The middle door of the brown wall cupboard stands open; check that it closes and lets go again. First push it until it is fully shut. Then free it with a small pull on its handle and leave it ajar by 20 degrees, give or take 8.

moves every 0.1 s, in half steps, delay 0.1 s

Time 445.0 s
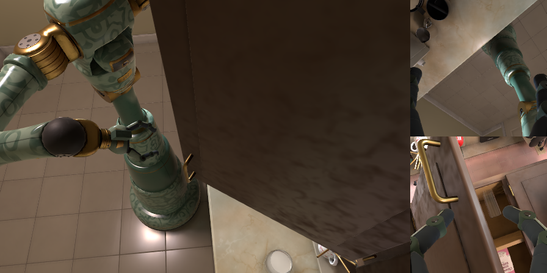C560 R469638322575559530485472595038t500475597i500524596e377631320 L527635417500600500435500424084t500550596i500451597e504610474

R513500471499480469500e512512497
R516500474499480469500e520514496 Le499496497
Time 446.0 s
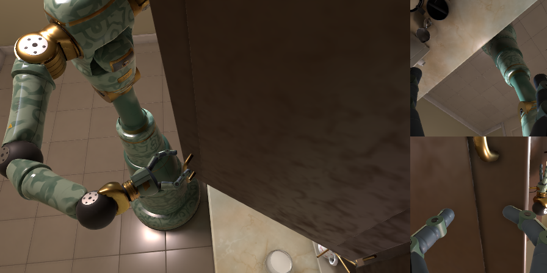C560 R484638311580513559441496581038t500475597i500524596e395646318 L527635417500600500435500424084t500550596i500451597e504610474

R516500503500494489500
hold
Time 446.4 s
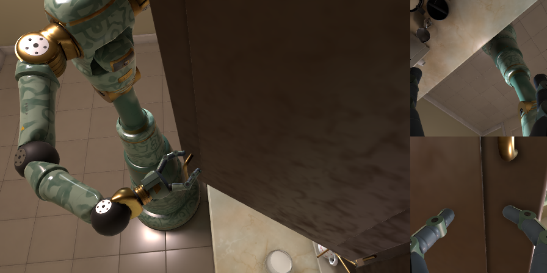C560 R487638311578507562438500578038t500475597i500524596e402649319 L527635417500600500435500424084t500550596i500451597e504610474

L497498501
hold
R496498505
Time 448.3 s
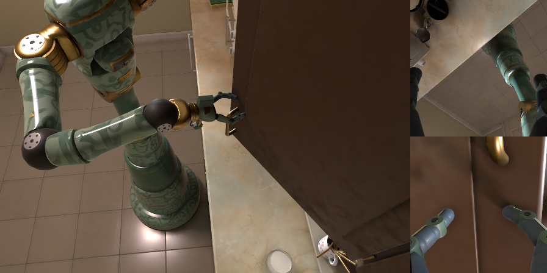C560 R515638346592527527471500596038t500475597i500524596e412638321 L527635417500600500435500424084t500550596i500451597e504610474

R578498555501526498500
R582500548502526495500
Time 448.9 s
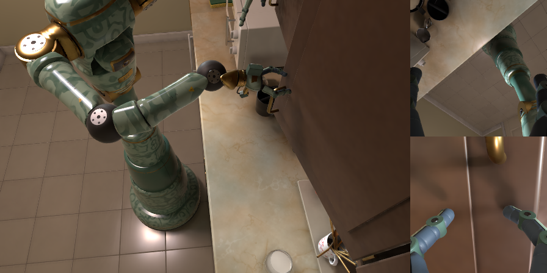C560 R544638361598520502498500600038t500475597i500524596e440641337 L527635418500600500435500424084t500550596i500451597e504610474

R556498517499516488500
R547498512499514488500
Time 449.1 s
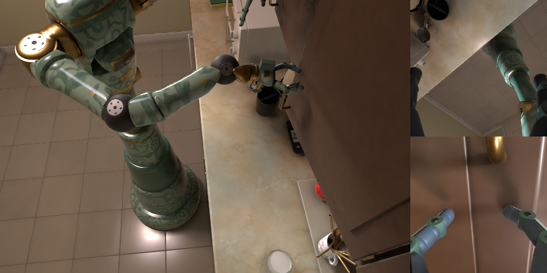C560 R551638364599516495505500600038t500475597i500524596e447643345 L527635418500600500435500424084t500550596i500451597e504610474

R540500509500512491500
R534500507500510491500
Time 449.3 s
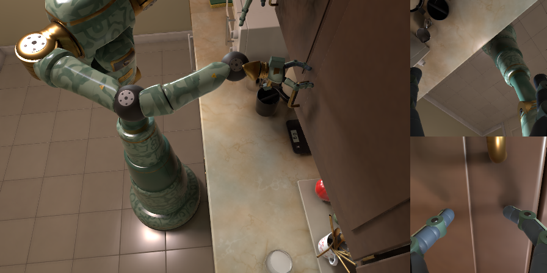C560 R557638365599512490510500600038t500475597i500524596e452644352 L527635418500600500435500424084t500550596i500451597e504610474

R528498506499508493500
R522498505500506496500
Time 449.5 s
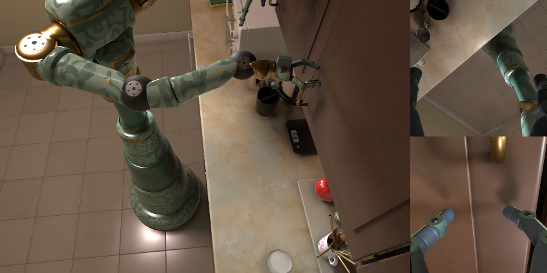C560 R561638366599509487513500599038t500475597i500524596e455643359 L527635418500600500435500424084t500550596i500451597e504610474

R514498502
R504498500499502497500
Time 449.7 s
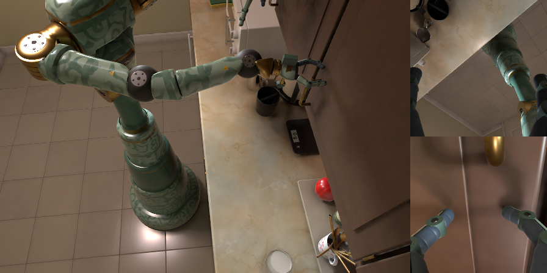C560 R563638366599508485515500599036t500475597i500522595e457642365 L527635418500600500435500424084t500550596i500451597e504610474

Ri500503502
Ri500504503
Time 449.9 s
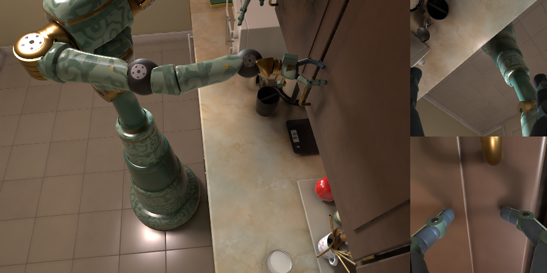C560 R564638367599506485515500599035t500475597i500521595e459641369 L526635418500600500435500424084t500550596i500451597e504610474

Ri500505503
R499500497500500500500i500506504
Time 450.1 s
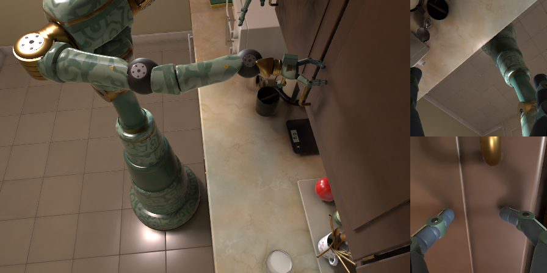C560 R564638367599506485515500599035t500475597i500521595e459641370 L526635418500600500435500424084t500550596i500451597e504610473

R488504508500496500500
R475514517500490500500i500507503
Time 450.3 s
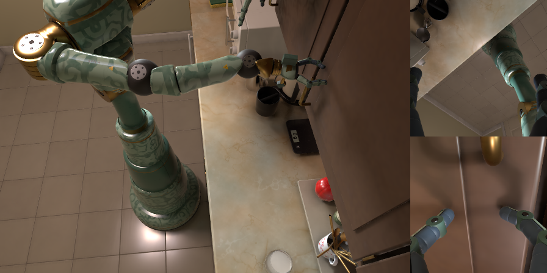C560 R563638367599506486514500599035t500475597i500521596e458641369 L527635418500600500435500424084t500550596i500451597e504610473

R478526514500490500500i500507502
R484538506500494500500i500501500
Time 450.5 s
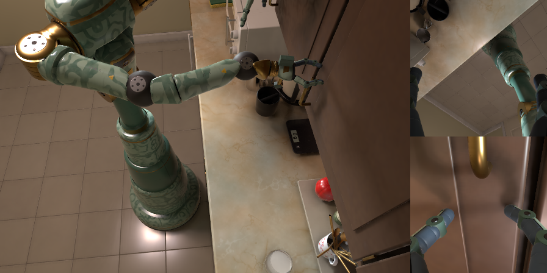C560 R562641369599507490510500600040t500475597i500526598e457644363 L528636417500600500435500424084t500550596i500451597e504610473

R489552504500496500500i500498499
R493562501500496500500i500497498
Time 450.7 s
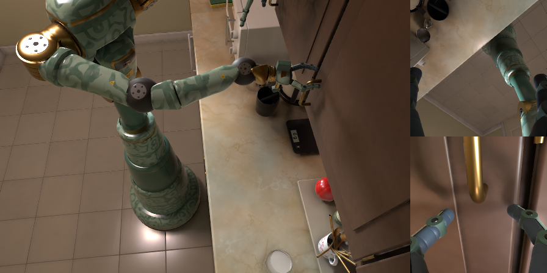C560 R561646369599507492508500600041t500475597i500527598e456648362 L527635418500600500435500424084t500550596i500451597e504610474

R496554498500494500500
R496540498i500499499
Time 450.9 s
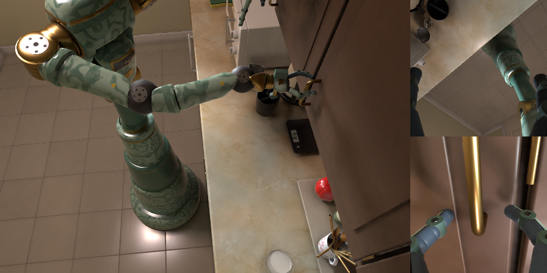C560 R561653369600507494506500600039t500475597i500525597e455652363 L527635418500600500435500424084t500550596i500451597e504610474

R496522500
hold
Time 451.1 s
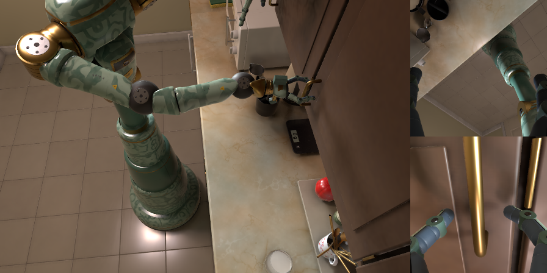C560 R562657369600507495505500600038t500475597i500524597e455654364 L527635418500600500435500424084t500550596i500451597e504610474

hold
R492496499
Rt500505500i500495500
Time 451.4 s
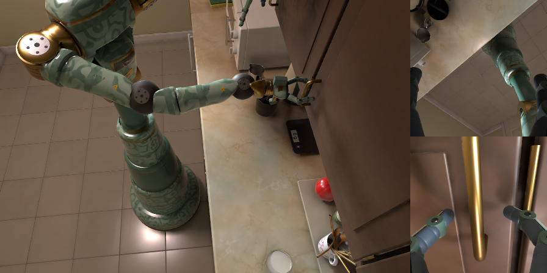C560 R562657369600507495505500600038t500475597i500524597e455655365 L527635418500600500435500424084t500550596i500451597e504610474

hold
Rt500505500i500495500
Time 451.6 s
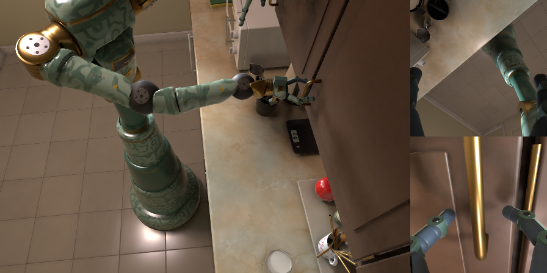C560 R562657369600507495505500600034t500478597i500522597e455655365 L527635418500600500435500424084t500550596i500451597e504610474

R493498501t500505500i500495500
Rt500505500i500495500
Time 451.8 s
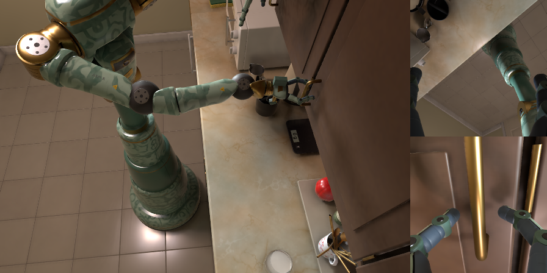C560 R562657369600507495505500600028t500480597i500520597e455655365 L527635418500600500435500424084t500550596i500451597e504610474

Rt500505500i500495500
Rt500505500i500495500
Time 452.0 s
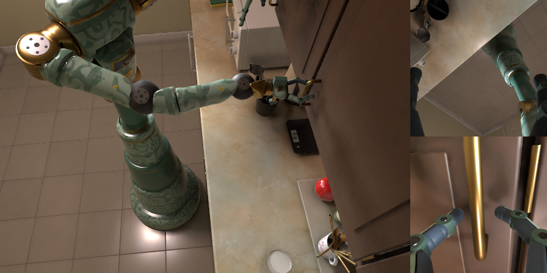C560 R562657369600507495505500600022t500484597i500517597e455655365 L527635418500600500435500424084t500550596i500451597e504610474

Rt500505500i500495500
Rt500505500i500495500
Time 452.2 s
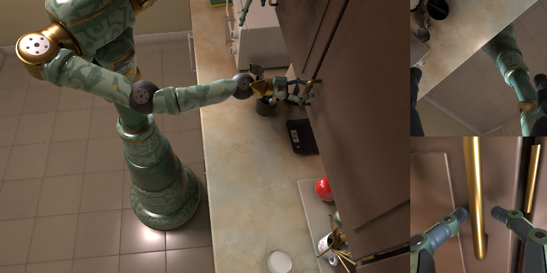C560 R562657369600507495505500600017t500487597i500514597e455655365 L527635418500600500435500424084t500550596i500451597e504610474

Rt500505500i500495500
Rt500505500i500495500
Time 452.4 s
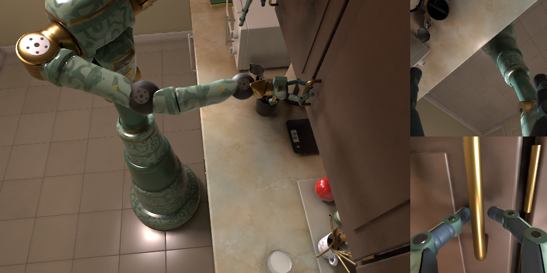C560 R562657369600507495505500600011t500490597i500511597e455655365 L527635418500600500435500424084t500550596i500451597e504610474

Rt500505500i500495500
Rt500506500i500495500
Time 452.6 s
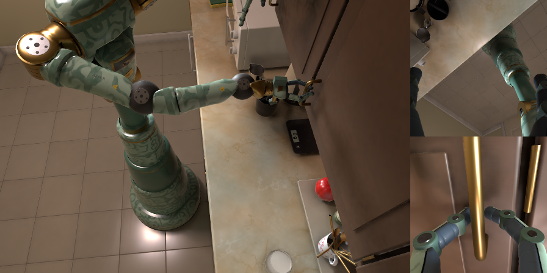C560 R562657369600507495505500600005t500493597i500509597e455655365 L527635418500600500435500424084t500550596i500451597e504610474

Ri500495500
R492498499i500495500
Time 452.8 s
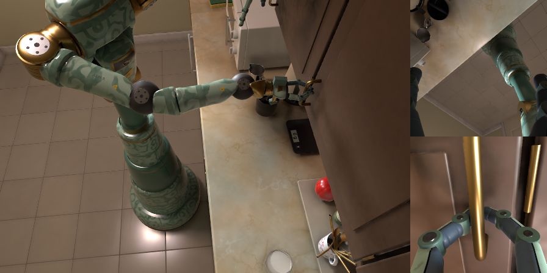C560 R562657369600507495505500600000t500496597i500506597e455655365 L527635418500600500435500424084t500550596i500451597e504610474

R484496497500498500500t500510494i500485492
R471496496500494500500t500522484i500470476
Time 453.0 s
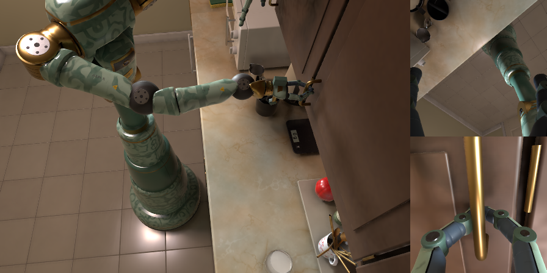C560 R562657369600507495505500600000t500496597i500505598e455655365 L527635418500600500435500424084t500550596i500451597e504610474

R459498493500492500500t500525480i500467469
R447498491500490500500
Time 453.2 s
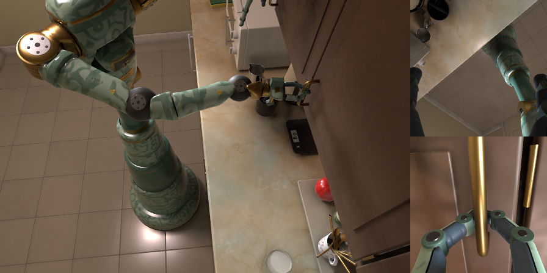C560 R559657368600507498502500600000t500499596i500502596e453656360 L527635418500600500435500424084t500550596i500451597e504610474

R437496489500486500500t500529469i500465452
R431496487500484500500t500528470i500465451
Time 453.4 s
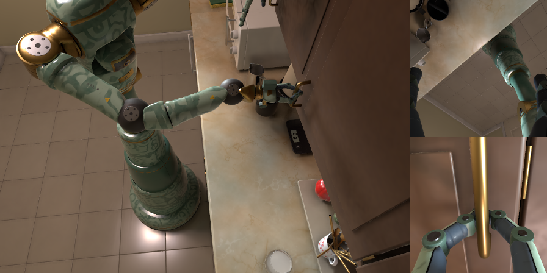C560 R553657367600507501499500600000t500501594i500503597e449658353 L527635417500600500435500424084t500550596i500451597e504610474

R430498486501484498500t500526473i500464450
R430498484501484498500
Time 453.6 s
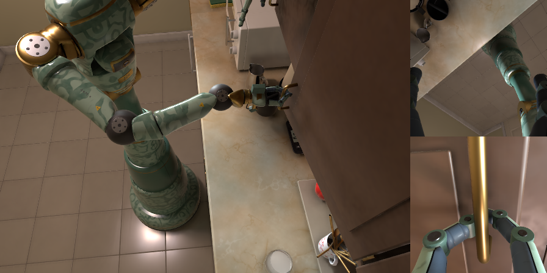C560 R546657365599507507492500600000t500502593i500504597e444659346 L527635417500600500435500424084t500550596i500451597e504610474

R438498483500486500500t500525474
R446498484500488500500
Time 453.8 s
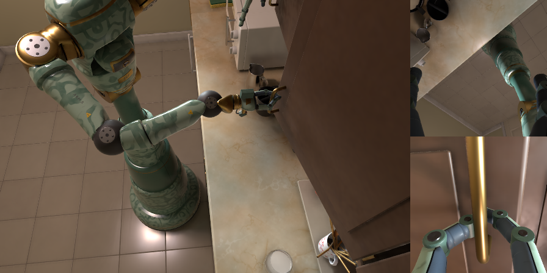C560 R539657363599507513487500599000t500502593i500504597e437659339 L527635417500600500435500424084t500550596i500451597e504610474

R456498487500490500500
R463498490500492500500
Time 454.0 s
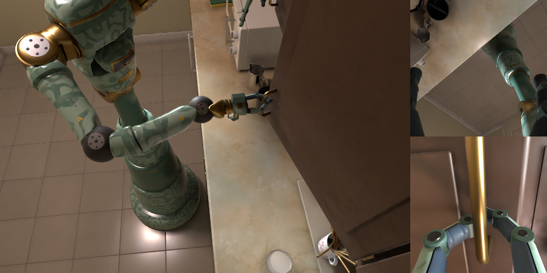C560 R534657360598507517483500598000t500502593i500504597e432658334 L527635417500600500435500424084t500550596i500451597e504610474

R472498494500494500500t500523477i500465455
R479496497500494500500t500519484i500468468
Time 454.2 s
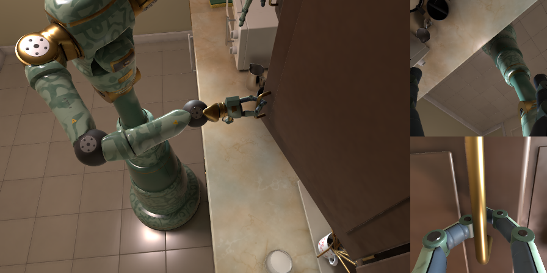C560 R531657359598507520480500598000t500502593i500504597e429657331 L527635417500600500435500424084t500550596i500451597e504610474

R487496501t500512490i500475480
Rt500505495i500485490
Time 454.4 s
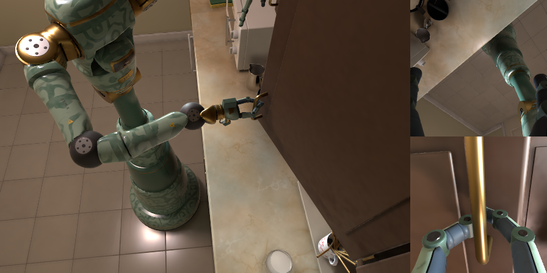C560 R529657358597507522478500598000t500502593i500504597e427656330 L527635417500600500435500424084t500550596i500451597e504610474

Rt500498500i500496498
Rt500498500
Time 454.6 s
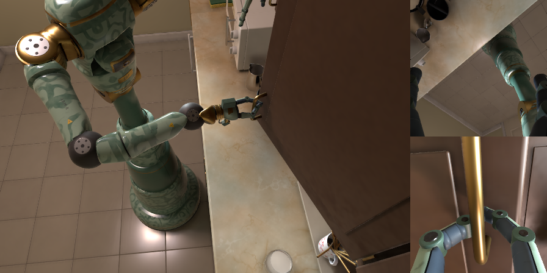C560 R529657358597507522478500598000t500500593i500504597e426655329 L527635417500600500435500424084t500550596i500451597e504610474

Rt500499500i500497498
R496498498t500491502i500506501
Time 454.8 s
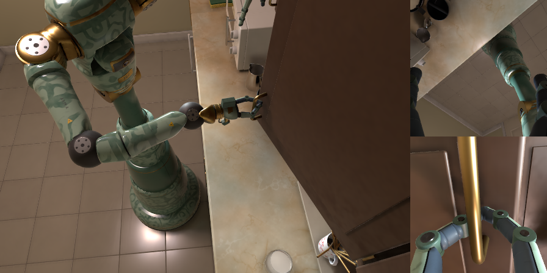C560 R529657359597507522478500598000t500498594i500505597e426655329 L527635418500600500435500424084t500550596i500451597e504610474

R493498497t500474503i500523503
R488498497t500464501i500534501
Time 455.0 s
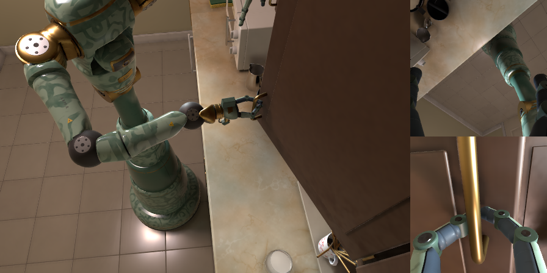C560 R529657359597507522478500598003t500493595i500507598e426655329 L527635418500600500435500424084t500550596i500451597e504610474

R480498495i500530500
R461496493t500485499i500518498
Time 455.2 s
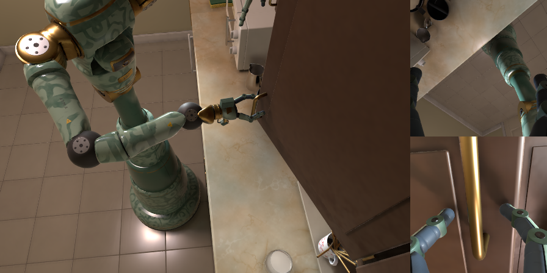C560 R528657358597507522478500598048t500469596i500528600e426656329 L527635418500600500435500424084t500550596i500451597e504610474

R441494489i500507498
R424492483t500499500i500501498
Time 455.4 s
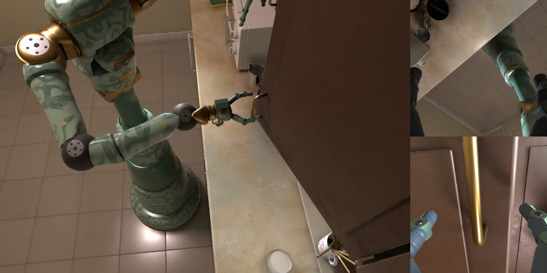C560 R523657358597507522478500598066t500461595i500538599e423656327 L527635418500600500435500424084t500550596i500451597e504610474

R416492482t500501500
R423494485
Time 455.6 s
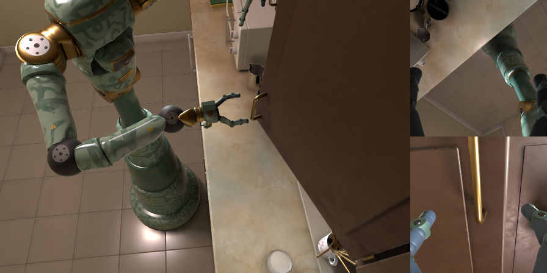C560 R515656355597507522478500598067t500461596i500538598e415656324 L527635418500600500435500424084t500550596i500451597e504610474

R441496491
R468496494
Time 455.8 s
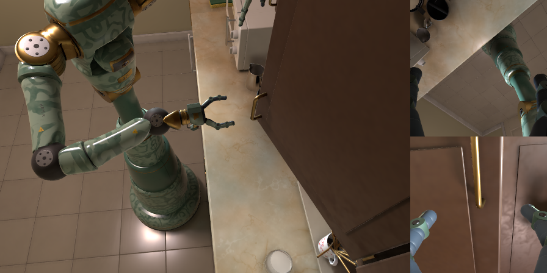C560 R507656354597507522478500598066t500461596i500538597e408656322 L527635417500600500435500424084t500550596i500451597e504610474

hold
R497498501t500501501i500499500
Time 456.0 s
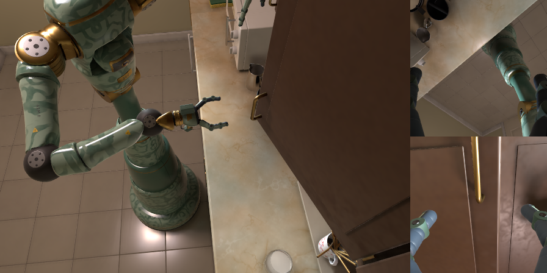C560 R504655353597507522478500598066t500461596i500538597e404655321 L527635417500600500435500424084t500550596i500451597e504610474

hold
hold
